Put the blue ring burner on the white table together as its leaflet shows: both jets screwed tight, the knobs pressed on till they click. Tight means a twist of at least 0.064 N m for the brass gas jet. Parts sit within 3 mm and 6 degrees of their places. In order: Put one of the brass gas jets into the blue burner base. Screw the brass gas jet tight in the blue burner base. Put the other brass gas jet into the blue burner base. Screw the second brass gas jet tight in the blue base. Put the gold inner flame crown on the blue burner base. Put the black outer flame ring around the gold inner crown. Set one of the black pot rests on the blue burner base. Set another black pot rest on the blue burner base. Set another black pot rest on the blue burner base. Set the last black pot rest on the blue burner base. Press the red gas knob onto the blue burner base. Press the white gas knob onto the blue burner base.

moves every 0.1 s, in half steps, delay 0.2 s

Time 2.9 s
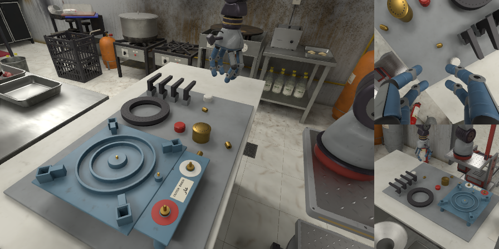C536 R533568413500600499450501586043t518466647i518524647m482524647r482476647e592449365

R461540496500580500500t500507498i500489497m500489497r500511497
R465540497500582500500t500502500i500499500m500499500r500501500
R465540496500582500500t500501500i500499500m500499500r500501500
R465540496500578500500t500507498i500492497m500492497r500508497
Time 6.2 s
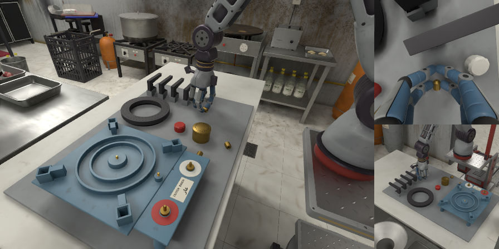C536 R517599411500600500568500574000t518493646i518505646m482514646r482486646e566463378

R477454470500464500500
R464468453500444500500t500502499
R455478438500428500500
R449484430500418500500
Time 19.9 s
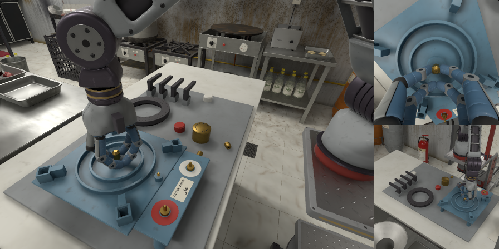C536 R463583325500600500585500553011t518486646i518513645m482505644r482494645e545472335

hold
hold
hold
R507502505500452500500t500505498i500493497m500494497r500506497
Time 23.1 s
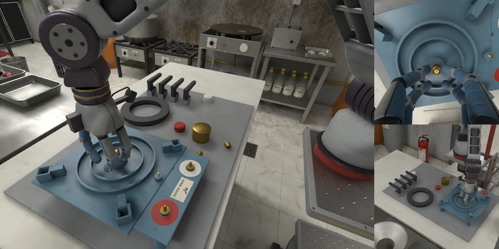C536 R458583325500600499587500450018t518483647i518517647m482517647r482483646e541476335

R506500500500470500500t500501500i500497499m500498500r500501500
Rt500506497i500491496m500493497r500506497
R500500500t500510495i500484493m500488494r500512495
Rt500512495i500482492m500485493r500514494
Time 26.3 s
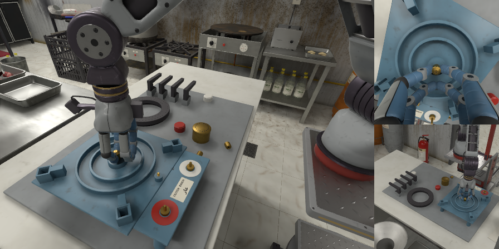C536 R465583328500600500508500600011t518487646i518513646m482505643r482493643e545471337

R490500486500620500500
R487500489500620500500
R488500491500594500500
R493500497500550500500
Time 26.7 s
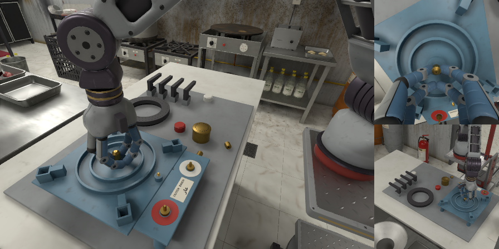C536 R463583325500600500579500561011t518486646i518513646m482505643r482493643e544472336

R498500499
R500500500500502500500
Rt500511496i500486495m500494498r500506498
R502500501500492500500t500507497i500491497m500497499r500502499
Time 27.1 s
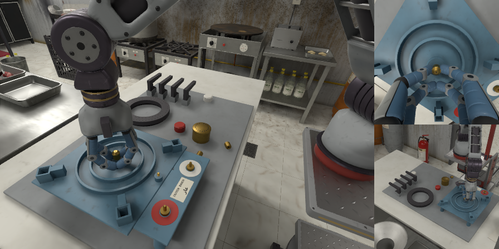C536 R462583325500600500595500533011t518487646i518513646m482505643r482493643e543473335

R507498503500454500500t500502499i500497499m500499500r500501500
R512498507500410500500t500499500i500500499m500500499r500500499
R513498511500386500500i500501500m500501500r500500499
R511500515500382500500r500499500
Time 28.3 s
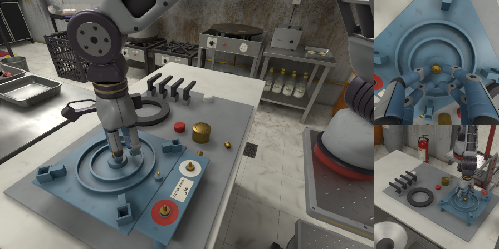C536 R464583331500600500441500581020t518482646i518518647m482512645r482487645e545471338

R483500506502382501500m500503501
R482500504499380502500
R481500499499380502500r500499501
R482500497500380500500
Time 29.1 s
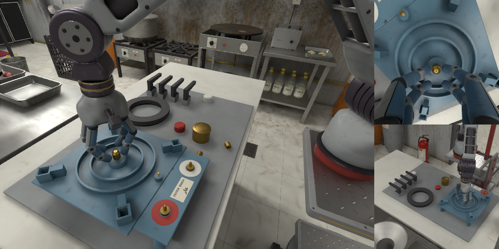C536 R457583332500600500426500433020t518482647i518518647m482518646r482482647e541476339

R496500482502380501500
R501500481502380501500
R503498482499380502500
R506500483500382500500
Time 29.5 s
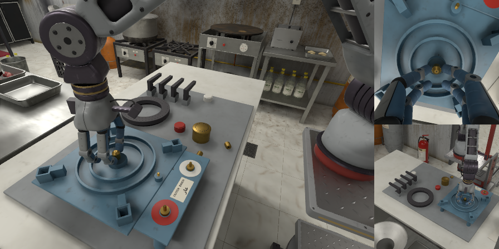C536 R456583329500600500500500400020t518482647i518518647m482518646r482482647e540477337

R509500486500382500500
R513502488502380501500t500502500i500498500m500499500r500502500
R514500490499380502500t500505500i500495500m500496500r500506500
R516498491499388502500t500505500i500495500
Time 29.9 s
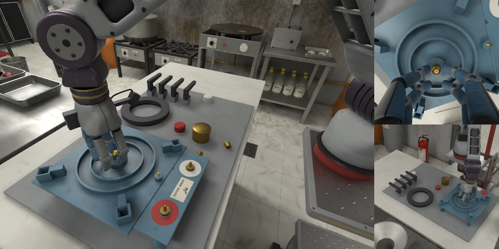C536 R458583326500600500574500433020t518482647i518518647m482518646r482482647e540476336

R510500495500428500500t500505500i500495500m500496500r500505500
R504500500500470500500t500501499i500498499r500501499
Rt500506497i500493497m500495498r500506497
Rt500510495i500486494m500489495r500512494
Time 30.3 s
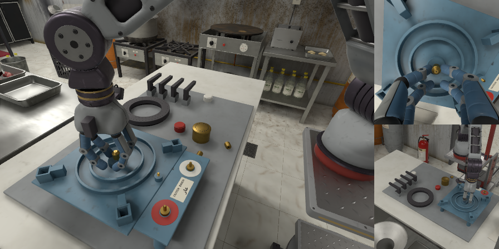C536 R460583324500600500600500490013t518486647i518515647m482514646r482488647e542475335

R500500500t500509497i500487495m500491496r500510496
Rt500505498i500492497m500498499r500502499
hold
R496500500500524500500
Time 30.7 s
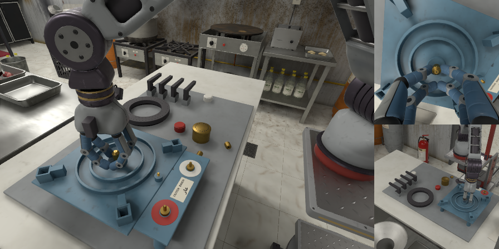C536 R460583324500600499600500491012t518486646i518514647m482508644r482495643e542475335

R490500503500570500500t500506498
R485500507501604498500
R486500510501618498500m500499500r500502500
R487500512500620500500t500507497i500490496m500497499r500503499
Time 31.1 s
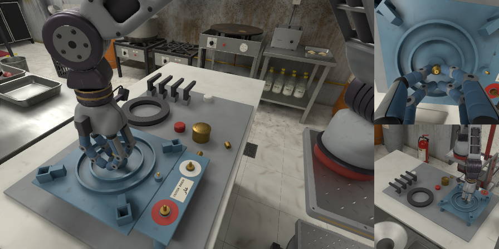C536 R459583325500600500592500461012t518486646i518514647m482508644r482494644e542475335

R490500515500620500500t500508496i500488495m500496498r500505498
R494500517498618499500t500510496i500486494m500494497r500506497
R497500518498618499500t500510496i500484494m500493497r500507497
R499498519500620500500t500511495i500483493m500492496r500508496
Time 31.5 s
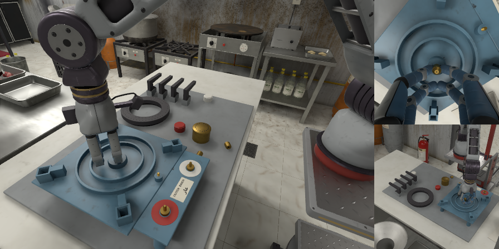C536 R456583327500600500533500406012t518487646i518514646m482508644r482495643e540477336

R504500518501620498500
R507500515499620497500
R511500515498620499500m500492497
R513498511500620500500
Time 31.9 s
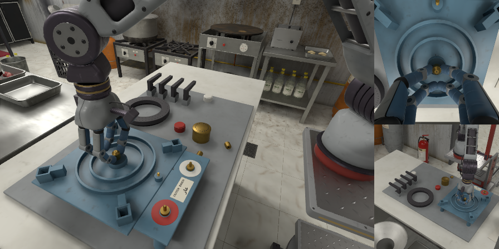C536 R457583331500600500452500412011t518487646i518514646m482507643r482495643e540476338

R515498510501620498500
R517500506501620498500
R518500503498618499500
R518498498500618500500
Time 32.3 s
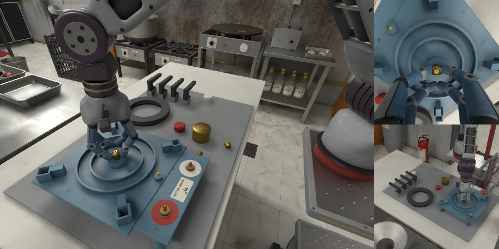C536 R460583333500600500403500477011t518487646i518514646m482507643r482495643e542475339

R517498494500620500500
R514500490500620500500
R513500488498620499500
R510500485498620499500
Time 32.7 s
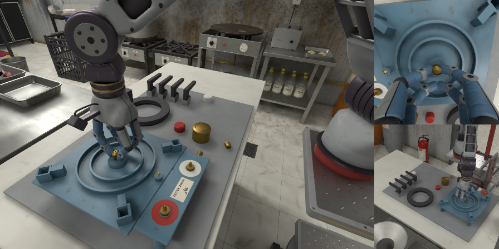C536 R463583332500600500418500557011t518486646i518513646m482507644r482495643e544472339

R506500483499620497500
R503498482499620497500
R500500483500620500500
R496500483500618500500
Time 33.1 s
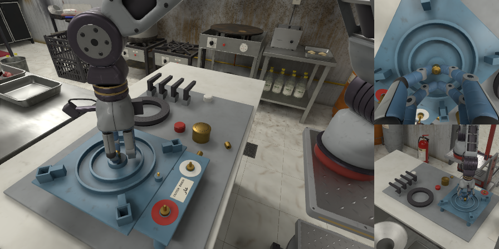C536 R465584329500600500487500599011t518486646i518513646m482507644r482495643e545471338

R493500485500618500500
R489500485498620499500
R485500488500620500500
R488500493501594498500
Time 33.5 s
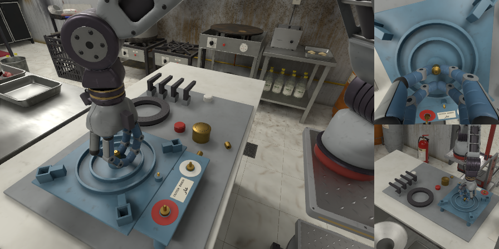C536 R464584326500600500565500576011t518486646i518513646m482507644r482495643e545472336

R493500495500550500500
hold
hold
hold
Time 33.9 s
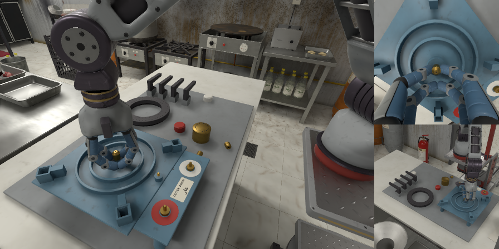C536 R462584325500600500595500533011t518486646i518513646m482507644r482495643e543473335

R507498505500454500500t500506498i500492497m500496498r500504498
R512498507500408500500t500499500i500499500m500499500r500501500
R515498512500382500500i500501500m500501500r500499500
R511498515500380500500
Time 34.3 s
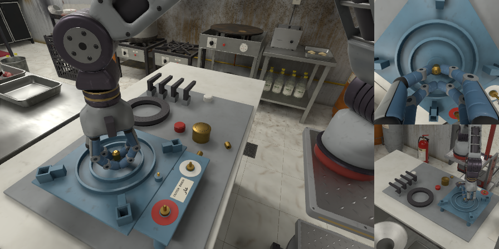C536 R463583325500600500586500551012t518486646i518514646m482507644r482495643e544473335

R507500515502380501500t500500499i500501500m500501500r500499500
R504500517501380503500t500499500m500501500r500499500
R502500518499380502500t500498500i500502500m500502500r500498500
R497500520500382500500i500502499
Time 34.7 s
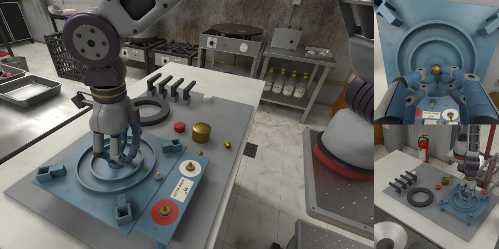C536 R465583328500600500520500598015t518484646i518515647m482509644r482494643e545472336

R494502517500382500500t500499500m500503500r500497500
R490500515502380501500i500501500m500505502r500493502
R489500513502380501500m500506502r500492502
R485500511500380500500m500505502r500493502
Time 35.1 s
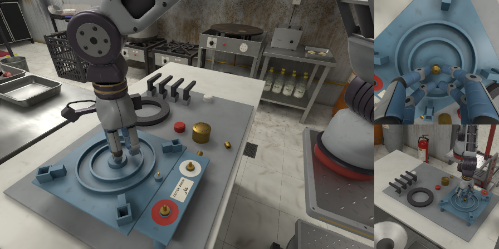C536 R464583331500600500441500581019t518483646i518517646m482511644r482491643e545472338

R483500506500380500500m500504501
R482500504499380502500r500497501
R481500499499380502500r500498501
R482500497500382500500
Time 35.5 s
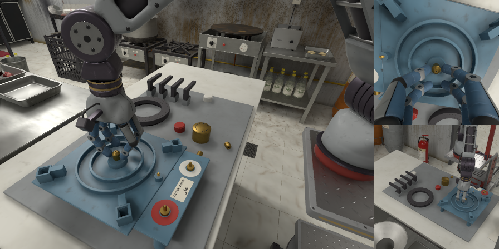C536 R461583333500600500400500510019t518483646i518518647m482517646r482484646e543473339

R484500492502382501500t500499500
R485500488501380503500
R489500485499380502500
R492500482500380500500
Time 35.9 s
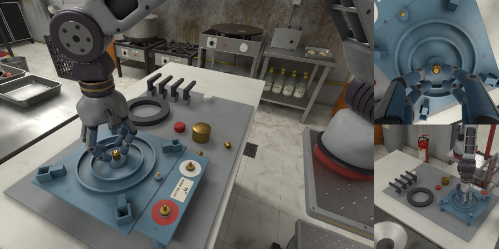C536 R458583332500600500426500433019t518482646i518518647m482518646r482482646e541476339

R496500482502382501500
R499500480502380501500
R503500482499380502500
R506500483499380502500
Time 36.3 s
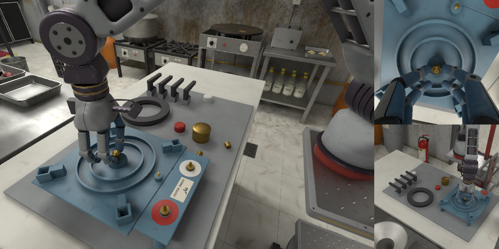C536 R456583329500600500500500400020t518482646i518518647m482518646r482482646e540477337

R509500486500382500500
R513500488502382501500t500501500i500498500m500499500r500501500
R514502490502382501500t500504500i500495500m500496500r500504500
R516498491499388502500
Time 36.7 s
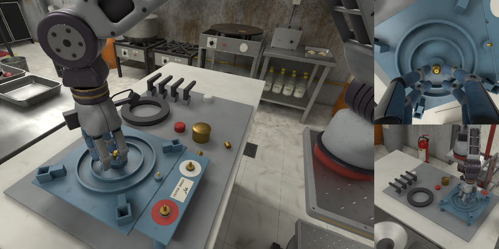C536 R457583325500600500574500433020t518482646i518518647m482518646r482482646e540476336

R510500495500426500500t500504500i500495500m500496500r500505500
R506498500500470500500t500504500i500500499m500496500r500505500
Rt500499500i500501499m500496500
R499500502t500505498i500490496m500494497r500506497
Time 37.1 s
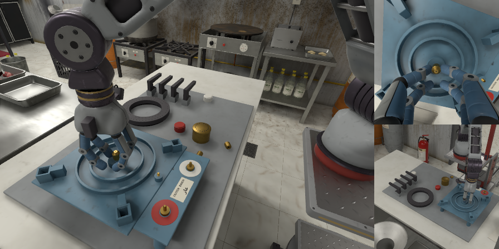C536 R460583324500600500600500490014t518485647i518515647m482514646r482487646e542475335

R500502500500500500500t500511495i500481493m500487494r500513493
R500500500t500516493i500475489m500481490r500519490
Rm500485492
R496500500500524500500t500516493m500486493
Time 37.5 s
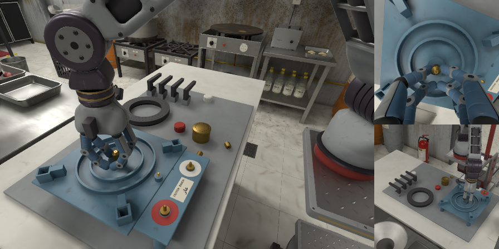C536 R460583324500600500600500491011t518486646i518513646m482506643r482494643e542475335

R489500502500568500500
R485500507500602500500
R484500509500614500500
R487500512498616499500
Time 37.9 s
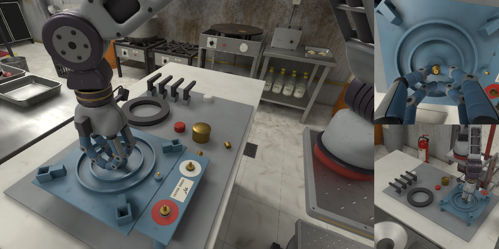C536 R459583325500600500592500462010t518486646i518513646m482506643r482495643e542475335

R488500515498616499500
R491500518501616498500
R496500518501616498500
R499500519500616500500
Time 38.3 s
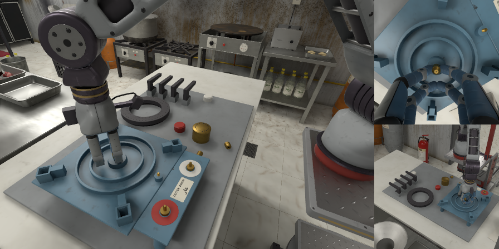C536 R456583327500600500536500407010t518487646i518513646m482506643r482495643e540477336

R504500518500616500500
R506500517500616500500
R509500516498616499500
R512500513498616499500
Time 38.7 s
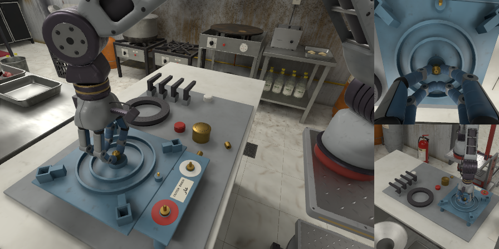C536 R457584331500600500457500410010t518487646i518513646m482506643r482495643e540477338

R515500510501618498500
R517500506501618498500
R518500504500616500500
R519500501500616500500
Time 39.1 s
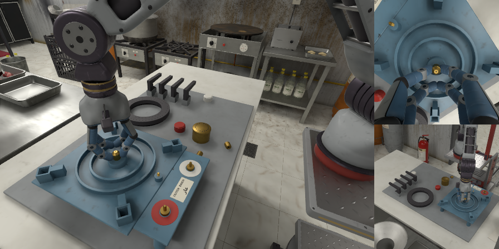C536 R459584333500600500405500470010t518486646i518513646m482506643r482495643e541475339

R518500496498616499500
R515500493498616499500
R514500490499616497500
R511500487501606498500
